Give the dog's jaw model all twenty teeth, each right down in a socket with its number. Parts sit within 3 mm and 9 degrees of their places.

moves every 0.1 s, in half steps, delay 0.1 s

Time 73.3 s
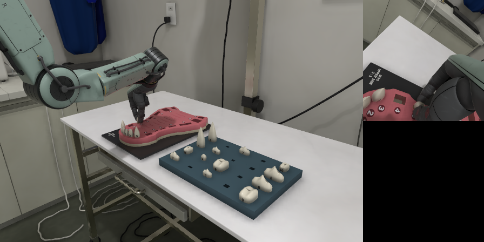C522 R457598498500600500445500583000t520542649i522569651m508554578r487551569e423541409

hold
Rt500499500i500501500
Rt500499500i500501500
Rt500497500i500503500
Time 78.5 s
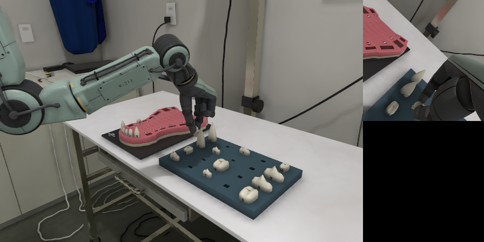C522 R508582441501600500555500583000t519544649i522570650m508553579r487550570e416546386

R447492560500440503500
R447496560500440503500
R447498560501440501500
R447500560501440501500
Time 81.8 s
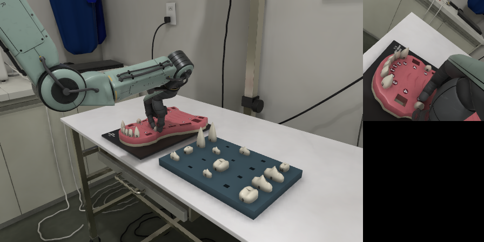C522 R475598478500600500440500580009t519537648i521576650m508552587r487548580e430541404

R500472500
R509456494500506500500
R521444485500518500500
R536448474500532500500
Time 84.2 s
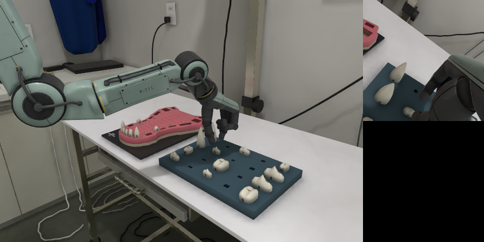C522 R526593443499600500577500564012t519534648i521578650m508552590r487548580e426544390

hold
R500512500
R500526500t500502500i500498500
R497534500
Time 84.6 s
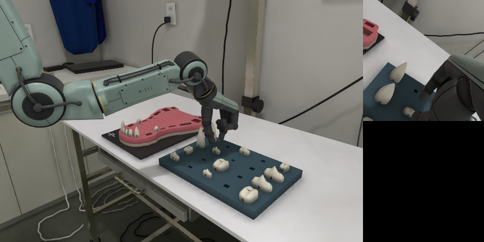C522 R526594443500600500577500564012t519534648i521578650m508552590r487548580e425544390

R499536501t501505499i501494499m500500497r500501498
R500534500t500502500i500497500m499500500r500501500
R500524500t500504500i500495500m500500501r500500501
R500512500
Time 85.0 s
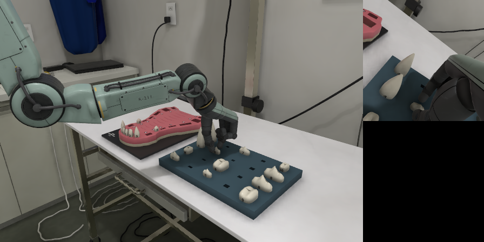C522 R525601443500600500577500564006t520538648i521573650m508552588r487549579e425544390

R500504500t500503500i501495500
Rt500503500i501495500
Rt500504500i501494500
Rt500502500i500497499m500500499r500500499
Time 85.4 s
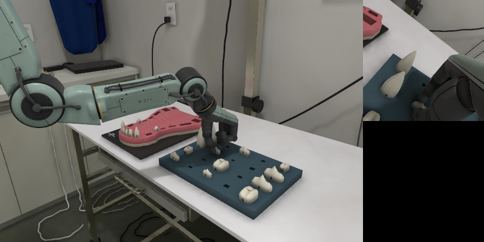C522 R526603443500600500577500564001t520540649i522569651m508552590r487548580e425544390

Rt501505498i501494497m500500497r500500497
R499500499m500499496r500500496
R499482499t500508498i501492498m500500496
R500456500m500500496r500500496
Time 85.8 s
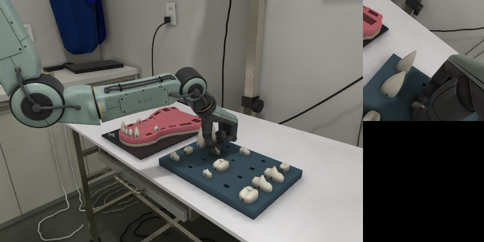C522 R525603443500600500577500564000t520541648i522568650m508552587r487548577e425545390

R500426500m500500496
R496406504500496500500t501508498m500500496r500500497
R479414521500484500500m500500496r500501497
R460434539499470501500
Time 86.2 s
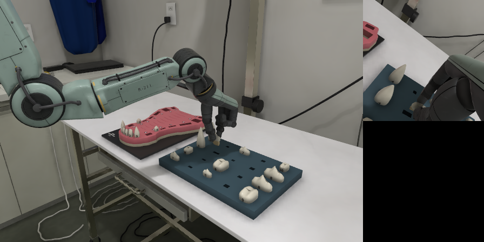C522 R525588443501600500576500565000t519541649i522568651m508552582r487548574e425544391

R441458557499454501500m500501497r500501497
R428476570500444503500
R421488574500440503500r500501498
R420494575501440501500
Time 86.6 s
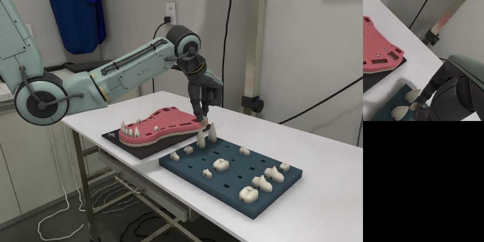C522 R513578455500600499552500585000t519541649i522568651m508553579r487550570e426544393

R420498575501440501500
R421500574501440501500
R421502574501440501500
R420500575501440504500
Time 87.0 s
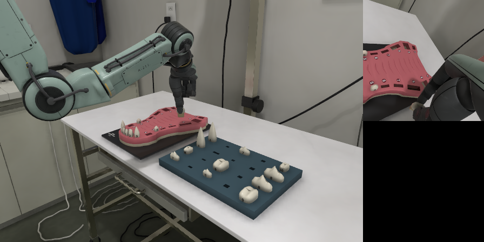C522 R496577471501600499510501599000t519541649i522568651m508553578r487550569e427543397

R420500575501440504500
R421500574501440501500
R420502575501440501500
R421506574501442501500
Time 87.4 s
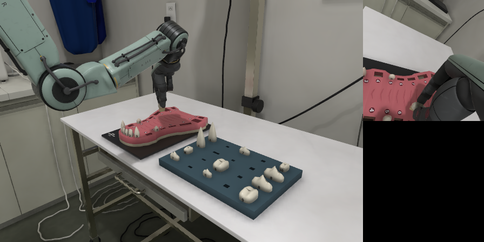C522 R478577487501600499466501594000t519541649i522568651m508553578r487550569e430540406

R429520567501448501500
R441532554501456501500
R464540535501472501500
R484540515501488501500
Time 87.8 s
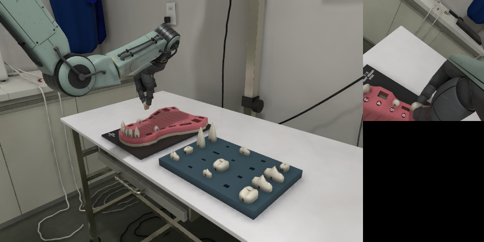C522 R463582501501600499432501574000t519541649i522568651m508553578r487550569e432536418

R496524504
Rt502508498i501494498
hold
hold
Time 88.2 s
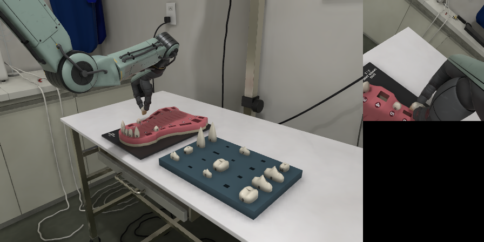C522 R461587503500600500428500570001t519541649i522568651m508553578r487550569e432535419

R500514500500504500500
R501528499500506500500
R500532497500504500500
R499528499500502500500
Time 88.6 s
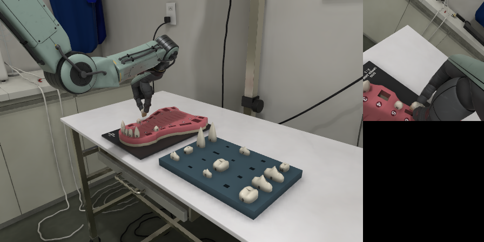C522 R461590503500600500430500572000t520541649i522568650m508553578r487550569e432536419

R500524500
R500522500
R500518500
R500514500t501506499i500495499
